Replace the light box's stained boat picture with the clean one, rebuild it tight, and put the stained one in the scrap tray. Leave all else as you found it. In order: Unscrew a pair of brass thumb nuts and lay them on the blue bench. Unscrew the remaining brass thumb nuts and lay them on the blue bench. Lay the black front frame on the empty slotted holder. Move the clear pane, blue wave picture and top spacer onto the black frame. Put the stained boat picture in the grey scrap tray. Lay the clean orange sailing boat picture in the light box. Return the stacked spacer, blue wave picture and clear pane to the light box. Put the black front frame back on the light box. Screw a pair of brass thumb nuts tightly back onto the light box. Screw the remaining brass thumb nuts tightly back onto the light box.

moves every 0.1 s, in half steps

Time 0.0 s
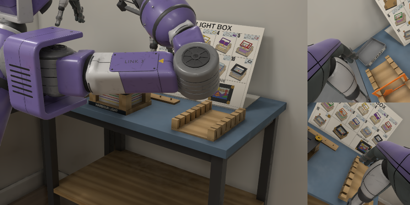C519 R512571544500600500558500581096t515488623i521606624m504606625r487607622e528556463 L428558631500600500442499418096t515512623i521394624m504394625r487393622e350549606

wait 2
R500502500
Re498494495 L500502500e496494498
Re498488492 Le495490497
Re497486489 Le493488496
Re497486489 Le493486496
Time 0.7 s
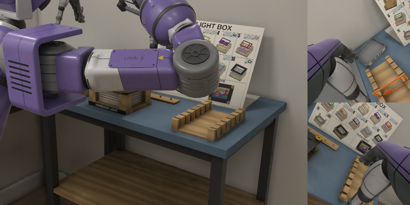C519 R512571544500600500558500581096t515488623i521606624m504606625r487607622e528554461 L428558631500600500442499418096t515512623i521394624m504394625r487393622e349547605

Re497482489 Le488486496
R500502500e496478486 Le488484496
Re496476486 Le488480496
Re496476486 Le488478496
Re496476486 L500502500e489476494
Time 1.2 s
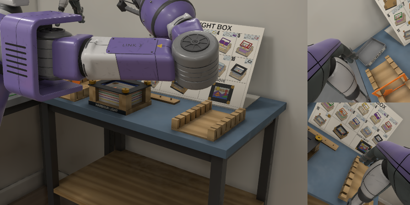C519 R512571544500600500558500581096t515488623i521606624m504606625r487607622e527548458 L428558631500600500442499418096t515512623i521394624m504394625r487393622e346542604

R500502500e495478488 Le489480494
Re495474488 Le489478494
Re495468488 Le489474492
Re495470488 Le490476493
Re495472488 Le490474493
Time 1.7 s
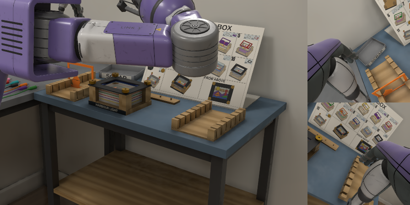C519 R512571544500600500558500581096t515488623i521606624m504606625r487607622e525541455 L428558631499600500442499418096t515512623i521394624m504394625r487393622e344536603

Re494468490 Le490470493
Re494466490 Le490468493
Re496468491 Le491472491
Re495468493 Le493470492
R500500500e495468493 Le493468492
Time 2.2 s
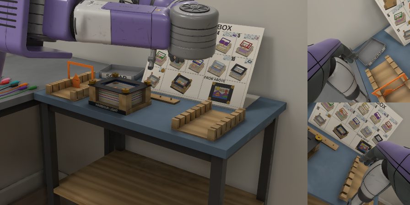C519 R512571544500600500558500581096t515488623i521606624m504606625r487607622e524532453 L428558631499600500442499418096t515512623i521394624m504394625r487393622e341528601

Re494466494 L500498500e493468492
Re494470494 Le495472493
R500498500e496476495 Le497476494
Re496482498 L500500500e498482495
Le497486496
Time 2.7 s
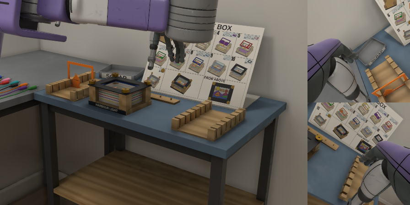C519 R512571544500600500558500581096t515488623i521606624m504606625r487607622e523525452 L428558631499600500442499418096t515512623i521394624m504394625r487393622e340521599

R500496500 L500496500
hold
L500496500
hold
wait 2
Lr500503501
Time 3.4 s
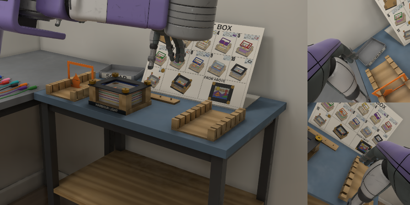C519 R512571544500600500558500581096t515488623i521606624m504606625r487607622e522524452 L428558631500600500442499418096t515512623i521394624m504394625r487393622e340520599

Li501500500m501500500r500525500
Li502500500m502500500r501555484
Li502500500r502559458
Lr502539446
Lr502512463
